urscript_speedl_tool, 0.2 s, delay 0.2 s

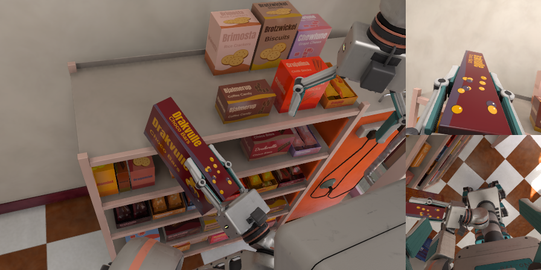R 281 404 379, 0 100 0, 95 0 -32, 144. L 64 597 422, -62 -30 72, 75 2 66, 51. Camera 998, 8 77 64, 99 -11 0

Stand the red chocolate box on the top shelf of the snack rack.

speedl(in_tool([0.000, 0.000, 0.000, 0.00, 0.00, 0.00]), a=5) # right
rq_move(0) # right
speedl(in_tool([-0.018, 0.119, 0.198, -0.18, -0.25, -0.04]), a=5) # left
rq_move(168) # left
